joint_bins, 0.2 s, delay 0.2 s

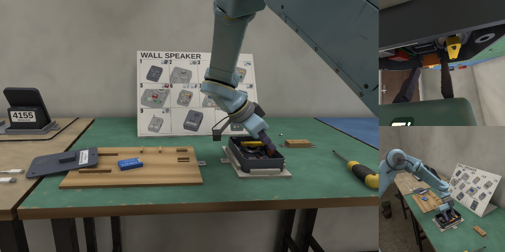R joints -12 48 -22 94 -49 62 105, 586 -144 857, -17 -64 -75, 97 -24 -1, 45. Torso joints 458. Base. Camera 79 264 1091, 89 -34 -31, -35 -94 3

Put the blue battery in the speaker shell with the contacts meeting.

126 123 144 123 143 133 115 159 128 128 128 128
